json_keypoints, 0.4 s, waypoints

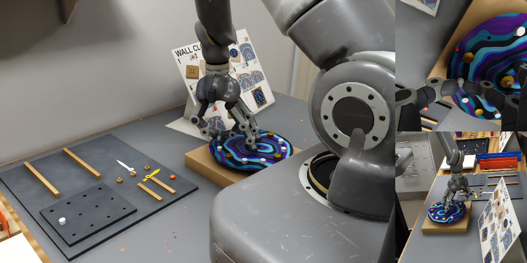R 544 -202 82, -4 -3 -100, -82 -56 5, 5, tips 0 -16 158, 30 96 176, 0 12 160, -30 95 176. Base. Camera -107 379 529, 71 -55 -44, -62 -79 -1
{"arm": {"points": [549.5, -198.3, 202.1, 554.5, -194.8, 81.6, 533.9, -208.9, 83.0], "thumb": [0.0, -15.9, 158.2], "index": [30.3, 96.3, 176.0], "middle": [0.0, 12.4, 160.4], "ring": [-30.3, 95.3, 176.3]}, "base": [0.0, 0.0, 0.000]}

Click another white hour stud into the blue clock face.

{"arm": {"points": [549.5, -198.4, 194.5, 552.7, -196.4, 74.2, 536.2, -207.7, 75.2], "thumb": [0.0, -10.1, 155.1], "index": [30.3, 94.7, 176.1], "middle": [0.0, 5.3, 157.0], "ring": [-30.3, 94.9, 176.5]}, "base": [-0.1, -0.1, -0.001]}
